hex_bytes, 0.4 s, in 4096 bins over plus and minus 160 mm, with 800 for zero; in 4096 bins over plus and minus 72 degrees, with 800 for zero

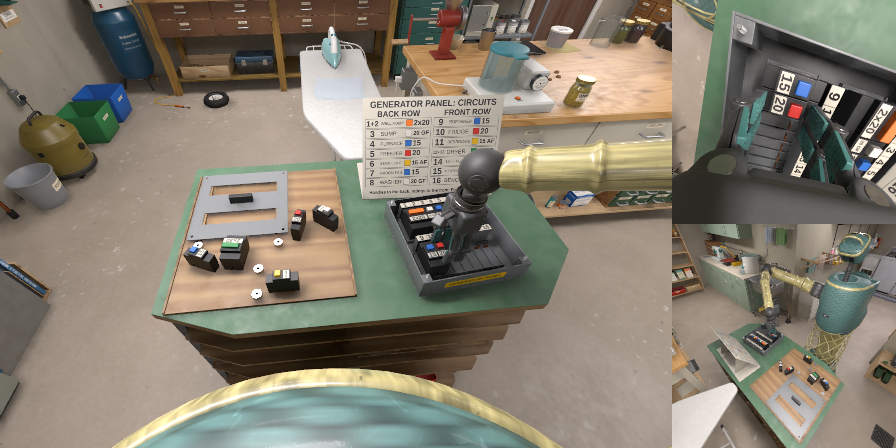R 275 598 464, -2 100 0, -21 -1 98, 55. Base. Head -1 48. Camera 1562, 0 74 67, 100 0 0

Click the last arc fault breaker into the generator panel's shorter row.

80A8077A980080080083E800800800800800
